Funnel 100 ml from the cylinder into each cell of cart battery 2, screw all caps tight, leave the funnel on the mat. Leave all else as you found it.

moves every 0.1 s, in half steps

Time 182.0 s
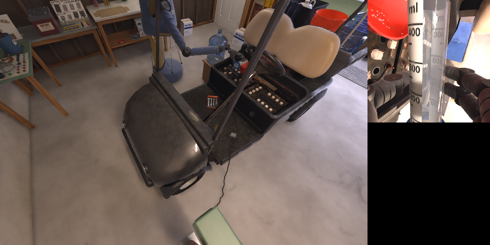C554 R672773674561534428533407484050t500460676i515533678m485534678e505756707

hold
hold
R498496502500500498500
R494502499510500488500
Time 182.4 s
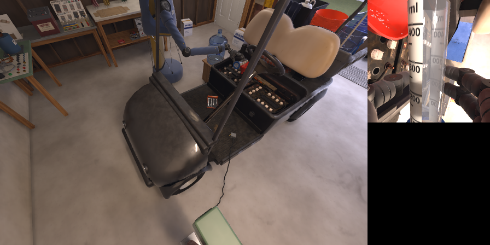C554 R672773674561534428533407484050t500460676i515533678m485534678e505756707

R491510496520500479500
R489516494523500476500
R491516494524500472500e468544520
R493518497524500472500
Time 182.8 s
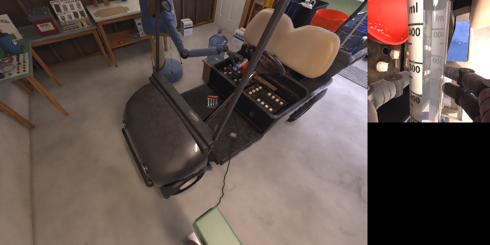C554 R671777672567535434516407467050t500460676i515533678m485534678e499765710

R496518501523500474500
R499516504523500474500
R500512502523500474500
R501510504523500474500
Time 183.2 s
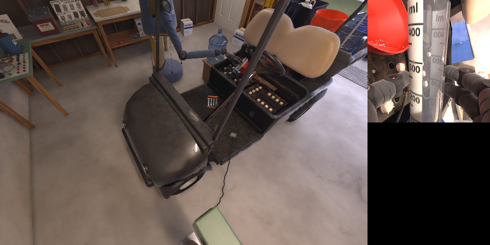C554 R671781673573532440497414450050t500460676i515533678m485534678e494774717

R501504504523500474500
R503498507523500474500e489526524
R503490507523500474500
R503482507524500472500
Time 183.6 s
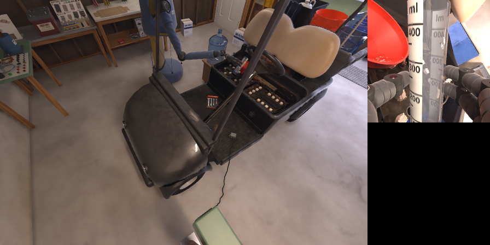C554 R672782673579528446481427434050t500460676i515533678m485534678e492781723

R501474506524500472500
R499474504523500474500
R498478502523500474500
R496478497523500474500
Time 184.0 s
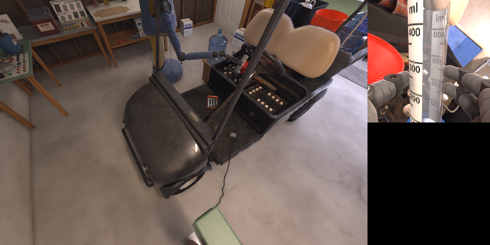C554 R672777674584521450467446422050t500460676i515533678m485534678e490786729

R494480497521500475500e494512519
R494486499511500484500
hold
hold
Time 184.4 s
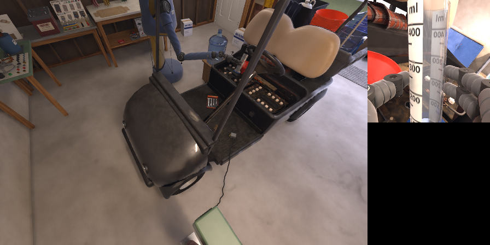C554 R671775674587515452462459417050t500460676i515533678m485534678e489788732

hold
R500494502500500500500
hold
hold
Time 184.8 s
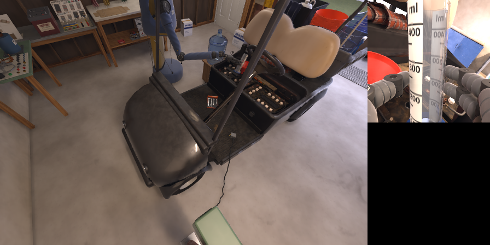C554 R671775674587515452462459417050t500460676i515533678m485534678e489787732

hold
hold
hold
hold
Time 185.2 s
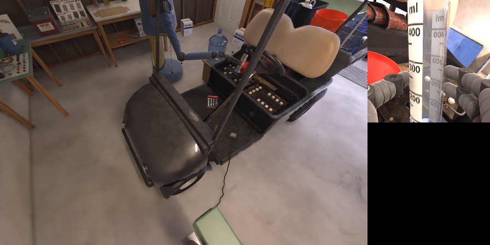C554 R671775674587515452462459417050t500460676i515533678m485534678e489787732

hold
hold
hold
hold
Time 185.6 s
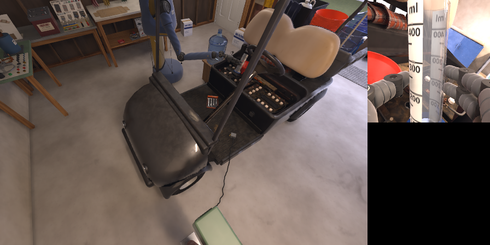C554 R672775674587515452462459417050t500460676i515533678m485534678e489787732

hold
hold
hold
hold
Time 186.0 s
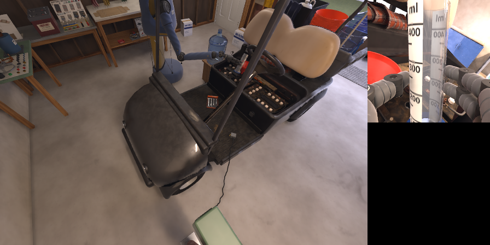C554 R671775674587515452462459417050t500460676i515533678m485534678e489787732

hold
hold
hold
hold
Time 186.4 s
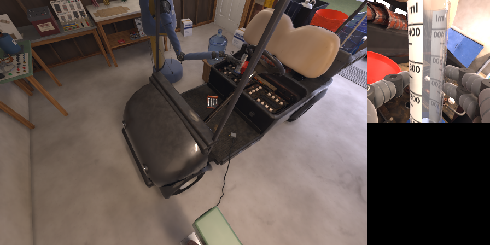C554 R671775674587515452462459417050t500460676i515533678m485534678e489787732

hold
hold
R494490499503500494500
R489482494508500489500
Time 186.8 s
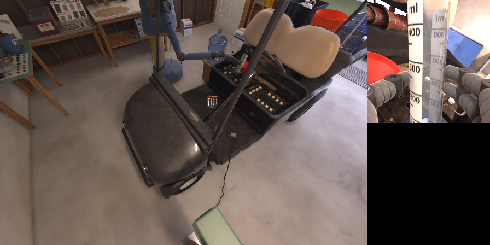C554 R671774673587514453461460417050t500460676i515533678m485534678e489788732

R483476491513500486500
R480470488518500481500
R475466483521500477500
R471464480523500476500
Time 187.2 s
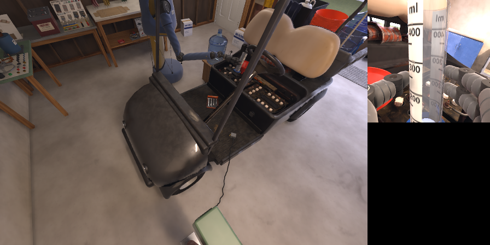C554 R667769670588509454457477413050t500460676i515533678m485534678e486791735

R464466475523500474500
R455472471521500475500e472516507
R444478463514504482500e464514497
R435480455506506491500
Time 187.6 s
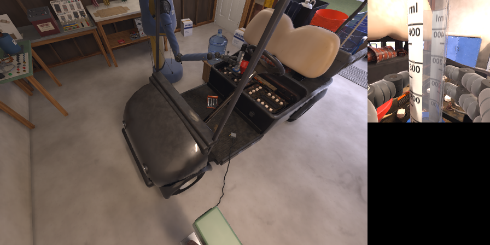C554 R657763663589501454454499411050t500461676i515533678m485534678e480794737

R426486449503508496500
R417490442500510498500
R410494438498510500500
R406496435498510500500e435506478
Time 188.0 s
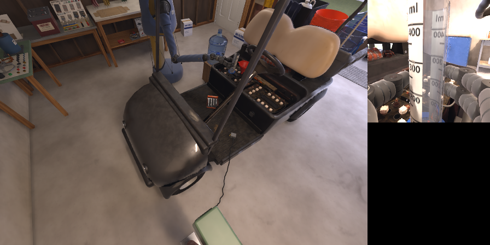C554 R639762650586500448448500414050t500461676i515533678m485534678e467797734

R408500436500510500500e435504478
R410506436500510500500e440504485
R414514439498512500500e445506492
R419526442498512500500e449506499
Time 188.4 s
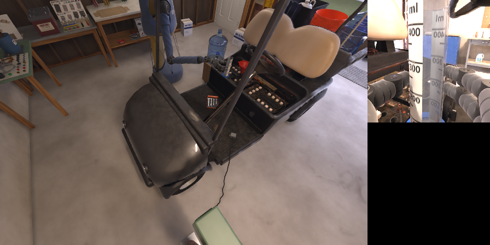C554 R619764636581500442442500419050t500461676i515533678m485534678e453798730

R425540443500514498500e460510507
R430552442500518498500e471512515
R435564445500520500500e478512520
R439570448500518500500
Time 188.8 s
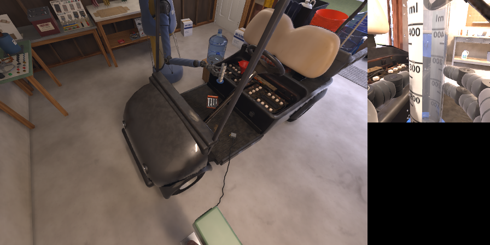C554 R603776622574500433433500426050t500461676i515533678m485534678e444800733

R440578452500518500500
R441582454500520500500
R444582453500518498500e500510520
R445584455500516498500e501508515
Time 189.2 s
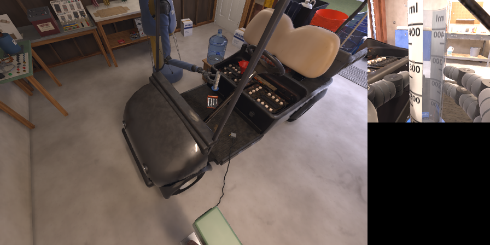C554 R589795611565500424424501435050t500461676i515533678m485534678e442803738

R445586457500516498500e507508518
R448588462500516498500e513506517
R453580467500514498500
R459570470500512498500
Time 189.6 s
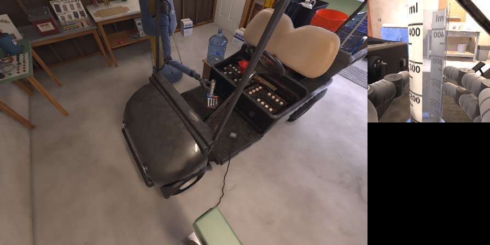C554 R577815601556499417417502444050t500461676i515533678m485534678e443805741

R468552478500510498500
R478534486
R489514492502504500500
hold
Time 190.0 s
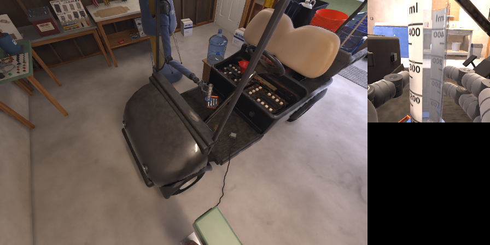C554 R572824597552499415415503448050t500461676i515533678m485534678e445805742

R500494502
hold
hold
hold
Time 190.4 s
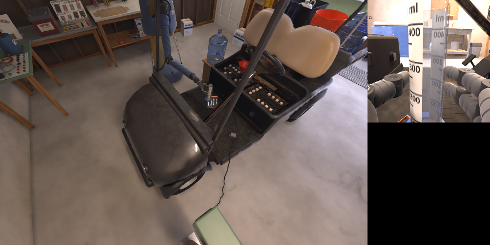C554 R572824597552500414414503448050t500461676i515533678m485534678e446805742

hold
hold
B502497500
B508490500
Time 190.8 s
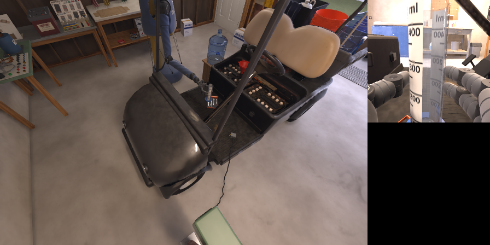C554 R572824597552499414414503448050t500461676i515533678m485534678e446805742

B516482500
B523475500
B528467500
B533461499
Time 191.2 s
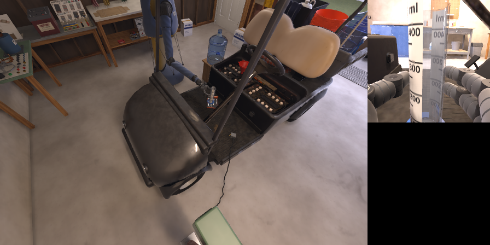C554 R580824584552500414414503448050t500461676i515533678m485534678e454805729

B538457499
B540454500
B542451500
B543450500
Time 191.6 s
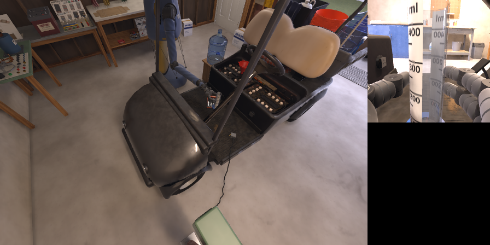C554 R593824561552500414414503448050t500461676i515533678m485534678e467805706

B542452500
B539455500
B536458499
B532463499
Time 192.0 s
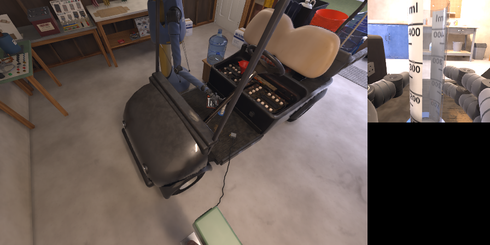C554 R607824538551500414414503449050t500461676i515533678m485534678e480805683

B526470500
B520477500
B514485500
B506493500
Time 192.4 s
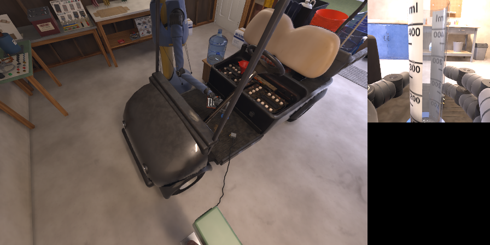C554 R614824526551500414414503449050t500461676i515533678m485534678e487805671

hold
hold
hold
hold
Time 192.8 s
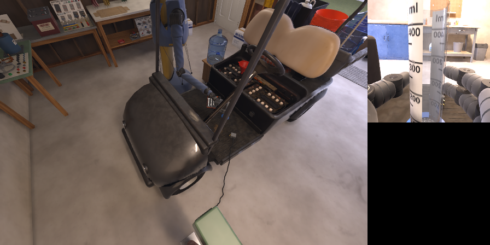C554 R614824525551500414414503449050t500461676i515533678m485534678e488805671

hold
hold
R502510500
R504530501
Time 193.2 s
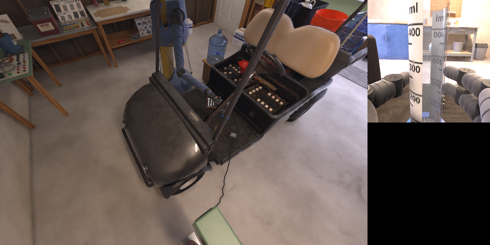C554 R614825525551500414414503449050t500461676i515533678m485534678e489805671

R506550501
R506564499
R506566501
R502560502
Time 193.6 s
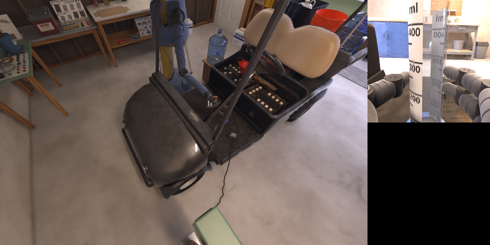C554 R616840525551499414414503449050t500461676i515533678m485534678e495804671

R500542502
R498528500500500500500
R500516500
R500510500
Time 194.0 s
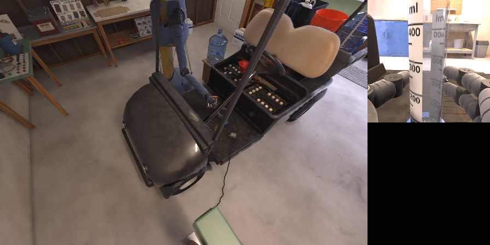C554 R616848525552499414414503448050t500461676i515533678m485534678e499803671

hold
hold
hold
hold
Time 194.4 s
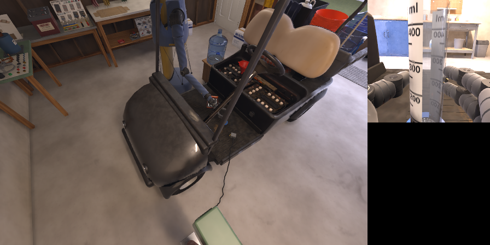C554 R616849525552499414414503448050t500461676i515533678m485534678e500803671

hold
hold
R500494500
hold
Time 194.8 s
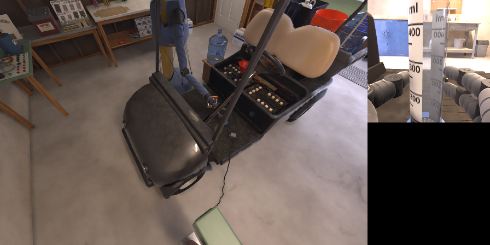C554 R616849525552499414414503449050t500461676i515533678m485534678e500803671

hold
R500496502
hold
Rt500521495i500483496m500481495
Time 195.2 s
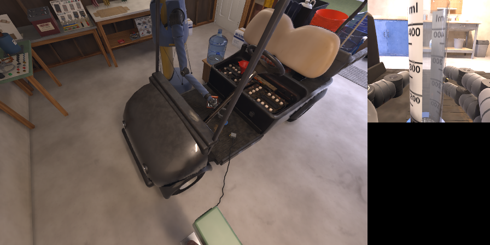C554 R616849525552499414414503448050t500461676i515533678m485534678e500803671

Rt500507499i500494499m500493499
R497494504t500499500i500501500m500501500
R497494506t500498500i500502500m500502500e495498493
R495496507t500498500i500503500m500503500e493498495
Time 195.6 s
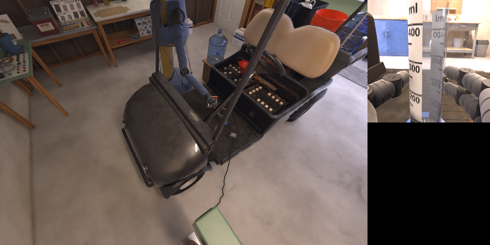C554 R616849525552499414414503448054t500458677i515534678m485535678e499803670

R488494518t500497500i500504500m500504500
R479492537t500488500i500515500m500514500
R468492553t500480500i500522500m500521500
R461486564t500475500i500527500m500526500
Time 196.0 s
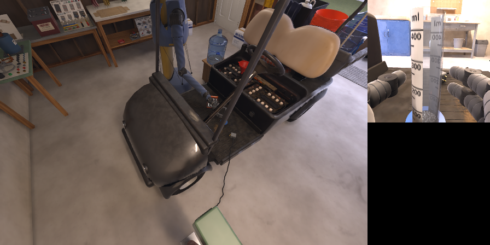C554 R611848532551500414414503449077t500447677i515547679m485547679e491807676

R461472564t500475500i500528500m500527500
R466452553t500473499i500527499m500523499
R477434536t500475498i500525499m500523500
R486426522t500474493i500527494m500524495e460502509
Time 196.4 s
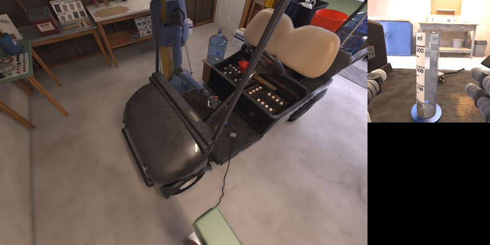C554 R604839544552500414414503448143t500414676i515581678m485578679e478811686

R491436513t500476488i500526489m500529489
R494454509t500485492
R497476506t500492495
R500490502
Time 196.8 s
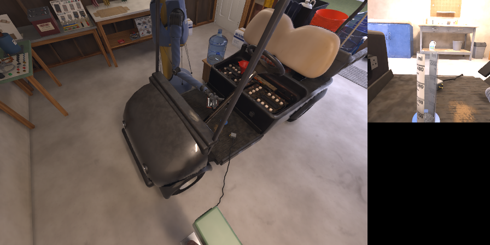C554 R603829546552500414414503449152t500392667i515606668m485605669e473811687

hold
hold
hold
B497504500
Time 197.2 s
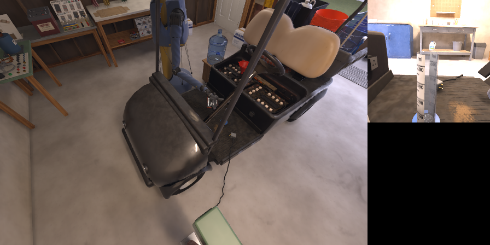C554 R603829546552499414414503448152t500391666i515607668m485607668e473811687

B490511500
B483519500
B477527501
B471534501
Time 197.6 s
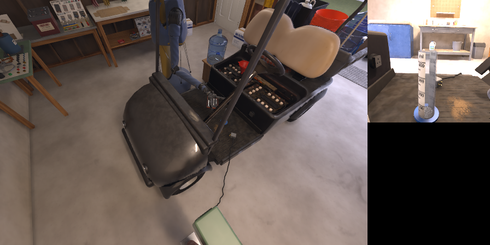C554 R598829555552499414414503448152t500391666i515607668m485607668e467811696

B466539501
B463544501
B460547500
B458549500
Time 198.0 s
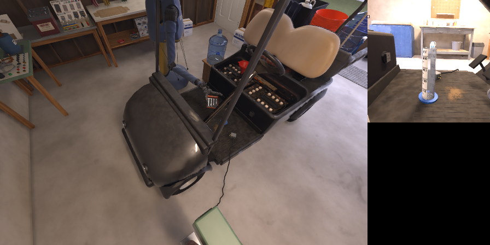C554 R586829577552499414414503448152t500391666i515607668m485607668e455811718

B457550501
B458549501
B461546500
B464542500
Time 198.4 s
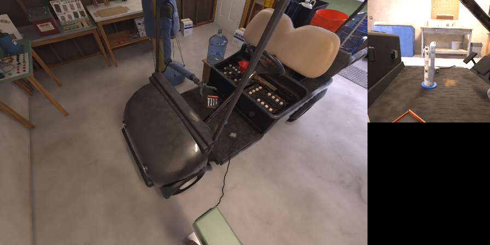C554 R572828602552499415415503448152t500391666i515607668m485607668e441811742

B468537501
B474531501
B480523500
B486516500
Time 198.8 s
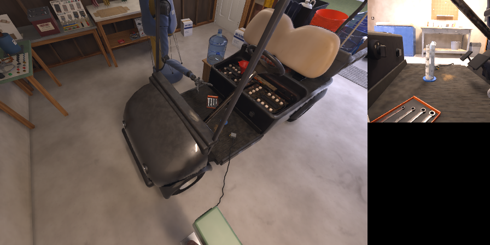C554 R563829618552499415415503448152t500391666i515607668m485607668e432811757

B493508500
hold
hold
hold
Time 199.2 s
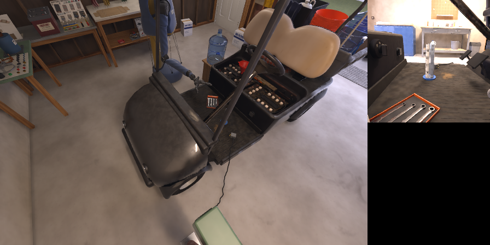C554 R561829620552499415415503448152t500391666i515607668m485607668e430811760

hold
R505478505504496503500
R515462505507492507500
R524440504510488510500
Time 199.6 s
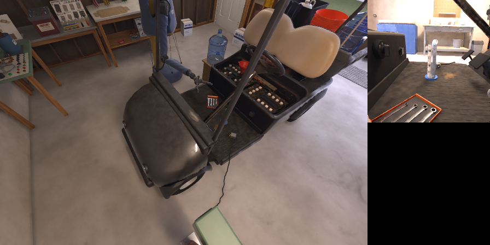C554 R563826621554503416416502446152t500391666i515607668m485607668e428811758

R531424508515484515500
R537410511519482518500e475476438
R542402512521478520500e482470423
R551402520523476521500e503468421
